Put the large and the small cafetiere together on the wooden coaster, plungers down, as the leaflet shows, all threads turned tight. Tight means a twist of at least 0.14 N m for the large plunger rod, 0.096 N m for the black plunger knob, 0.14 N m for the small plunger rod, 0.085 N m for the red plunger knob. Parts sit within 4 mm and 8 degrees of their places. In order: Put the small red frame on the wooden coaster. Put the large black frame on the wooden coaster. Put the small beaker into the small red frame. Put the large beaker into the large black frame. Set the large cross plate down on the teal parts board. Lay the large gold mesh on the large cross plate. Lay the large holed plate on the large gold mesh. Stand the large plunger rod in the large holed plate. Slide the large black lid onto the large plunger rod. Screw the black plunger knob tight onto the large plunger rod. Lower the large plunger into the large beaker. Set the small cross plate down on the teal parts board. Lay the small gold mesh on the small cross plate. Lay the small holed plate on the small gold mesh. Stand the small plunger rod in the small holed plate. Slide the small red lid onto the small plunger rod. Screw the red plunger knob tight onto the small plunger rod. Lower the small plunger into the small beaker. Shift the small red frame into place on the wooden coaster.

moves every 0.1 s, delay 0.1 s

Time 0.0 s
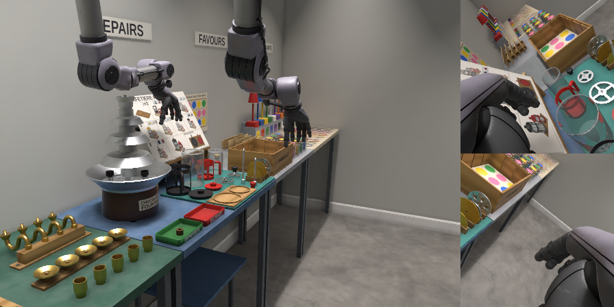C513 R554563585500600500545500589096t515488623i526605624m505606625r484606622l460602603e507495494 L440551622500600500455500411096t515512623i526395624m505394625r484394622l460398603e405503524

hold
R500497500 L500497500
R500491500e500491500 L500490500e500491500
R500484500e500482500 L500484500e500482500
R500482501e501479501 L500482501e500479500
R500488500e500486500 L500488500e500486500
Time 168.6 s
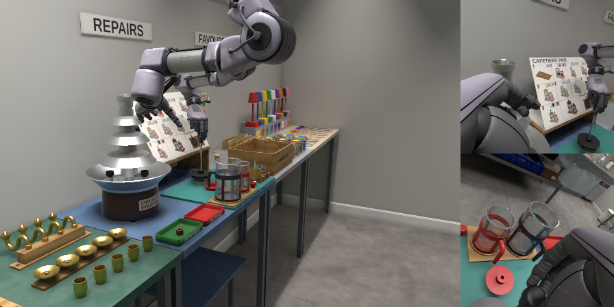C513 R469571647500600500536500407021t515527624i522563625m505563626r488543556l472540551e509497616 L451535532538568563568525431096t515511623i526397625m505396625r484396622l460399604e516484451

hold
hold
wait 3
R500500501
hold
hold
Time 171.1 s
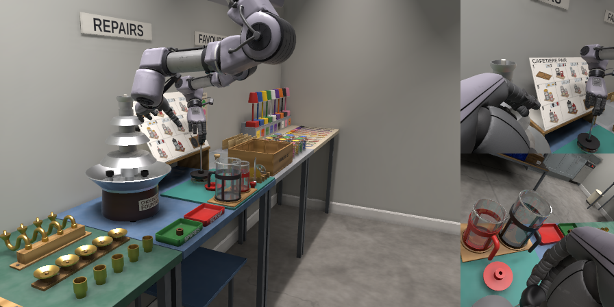C513 R468574647502600503515502401019t515528624i522562625m505562625r488542557l472540551e510497616 L451535532538568563568525431096t515511623i526397625m505396625r484396622l460399604e516484451

R501504497500551501500
R501504498500551501500
R501504498500552501500
R501505498500552501500
R501505498500553501500
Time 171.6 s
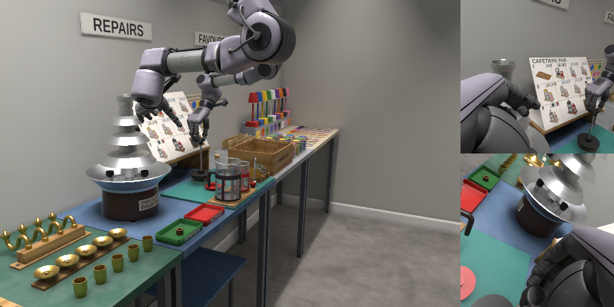C513 R468574647504600501429503430019t515528624i522562625m505562625r488543556l472540551e535496618 L451535532538568563568525431096t515511623i526397625m505396625r484396622l460399604e516484450

R501505498499551501500
R501505499500551501500
R501505499500551500500
R501505498500551500500
R501505498500552500500
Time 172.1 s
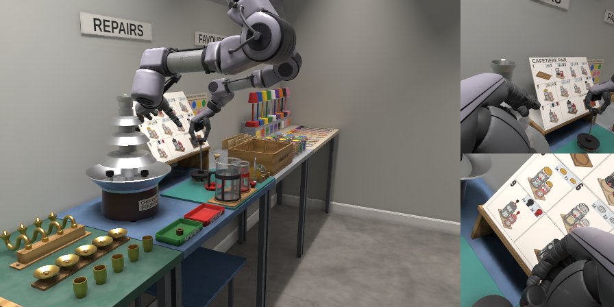C513 R467574647502600497401502516019t515528624i522562625m505562625r488543556l472540551e551496604 L451535532538568563568525431096t515511623i526397625m505396625r484396622l460399604e516484451

R502505498501552500500
R502505499501552500500
R501505499500552499500
R501505498500552499500
R502505498501552499500
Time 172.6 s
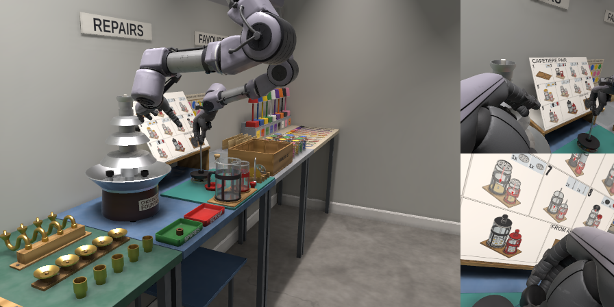C513 R467574648498600496456503590019t515528624i522562625m505562625r488543556l472540551e544502583 L451535532538568563568525431096t515511623i526397625m505396625r484396622l460399604e516484451

R502505498501552499500
R502505499500552499500
R502505498500552499500
R502504498499552499500
R502504497499552499500
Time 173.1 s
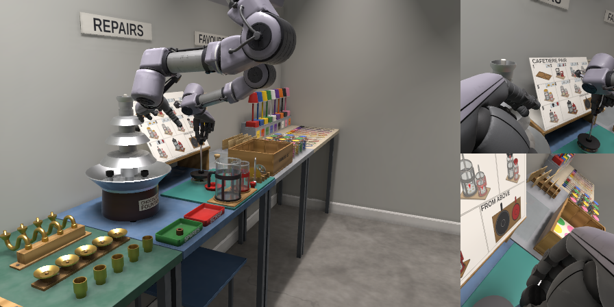C513 R468574648496600500548502587019t515528624i522562625m505562625r488543556l472540551e524505579 L451535532538568563568525431096t515511623i526397625m505396625r484396622l460399604e517484451

R502505498499552499500
R502504497499552499500
R502504497499552499500
R502504497499549499500
R501502498499540500500
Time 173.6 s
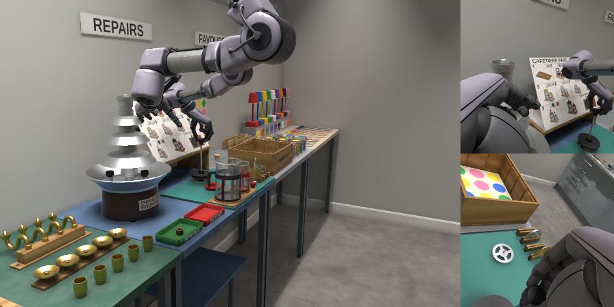C513 R468574648497600503599502511019t515528624i522562625m505562625r488543556l472540551e505503592 L451535532538568563568525431096t515511623i526397625m505396625r484396622l460399604e516484451

R500500498499529500500t504533487i499483494m500483493
R500499499499516500500t501512497i500494498m500494498
Rt500499500i500501500m500500499
Rm500500499
Ri500501500m500501500
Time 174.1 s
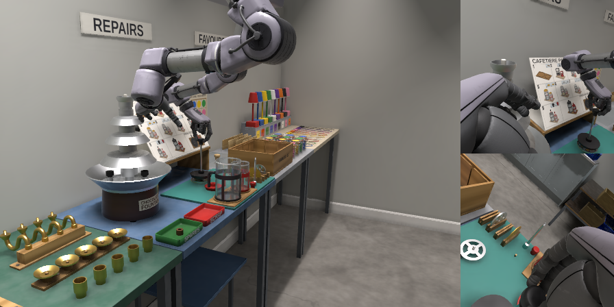C513 R469574648498600503597502475022t515526624i522563625m505563625r488543556l472540551e500500600 L451535532538568563568525431096t515511623i526397625m505396625r484396622l460399604e516484451

Rt500500499i500501500
Rt500498500i500503500m500503500
Rt500495500i501507500m500507500r500499503l500499502
Rt500494500i501509500m500510499r500499505l501498505
Rt500496500i501506500m500507500r500499505l501498506
Rt500499500m500503500r500499505l500499505
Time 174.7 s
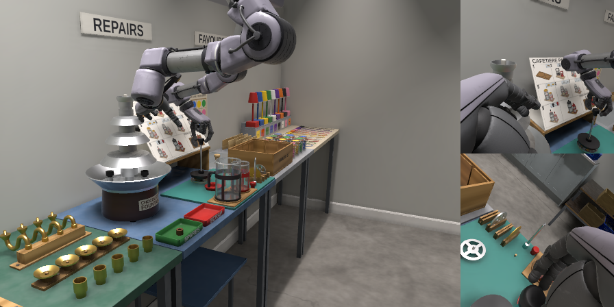C513 R469574648498600503597502475036t515520624i523572625m505572625r488542560l473539554e500500600 L451535532538568563568525431096t515511623i526397625m505396625r484396622l460399604e516484451

Rr500499504l500499503
R500501500500497500500m500499500r500498504l500500502
R500501500500478500500
R499500500500458500500l500500501
R499501499500448500500
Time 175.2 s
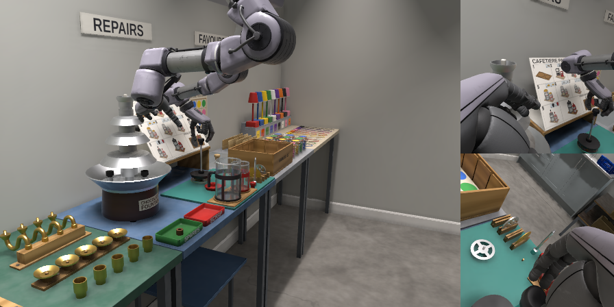C513 R469574648498600502600502496037t515520624i523573625m505573625r489540566l473538559e501501598 L451535532538568563568525431096t515511623i526397625m505396625r484396622l460399604e516484451

R499500501500445500500
R499500501501445500500
R498500500501445500500
R499500499501445501500
R499500500500446501500
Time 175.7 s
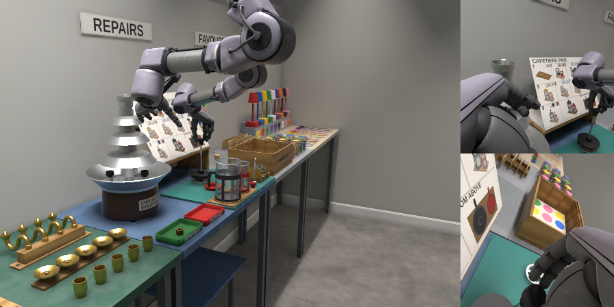C513 R468574648497600499556502582037t515520624i523573625m505573625r489540566l473538559e517505582 L451535532538568563568525431096t515511623i526397625m505396625r484396622l460399604e516484451

R499500500500445501500
R498499500501446501500
R499499499500446501500
R499499499500445501500
R500499499500447502500
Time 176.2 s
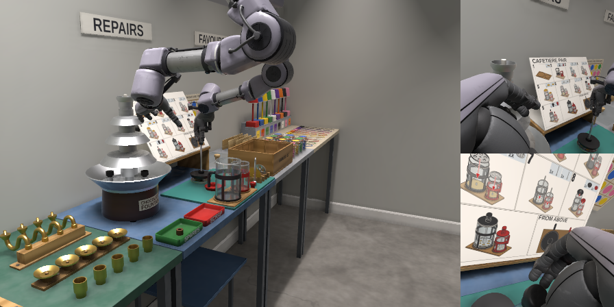C513 R467575648500600496459503591037t515520624i523573625m505573625r489540566l473538559e539503580 L451535532538568563568525431096t515511623i526397625m505396625r484396622l460399604e516484450

R500499499500448501500
R500499500500449501500
R499499500499448501500
R499499499499447501500
R499498499499446501500
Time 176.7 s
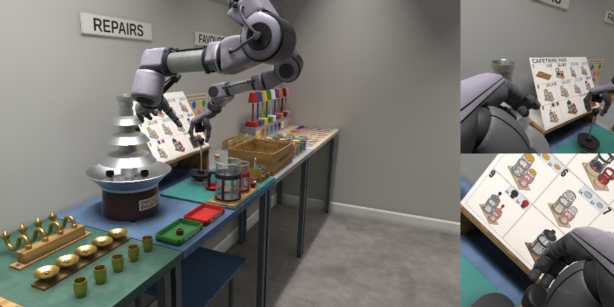C513 R468575647503600498402503519037t515520624i523573625m505573625r489540566l473538559e551498598 L451535532538568563568525431096t515511623i526397625m505396625r484396622l460399604e516484450

R500498499498445500500
R500498500498444500500
R500498500498445501500
R500499499499446500500
R500499500499446500500
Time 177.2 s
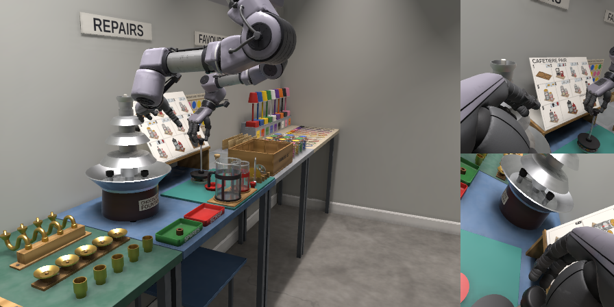C513 R468575647503600501432503427037t515520624i523573625m505573625r489540566l473538559e540495617 L451535532538568563568525431096t515511623i526397625m505396625r484396622l460399604e516484451

R500499500499445499500
R501499501499445499500
R500499500499446499500
R500499500500445499500
R499499500500447499500
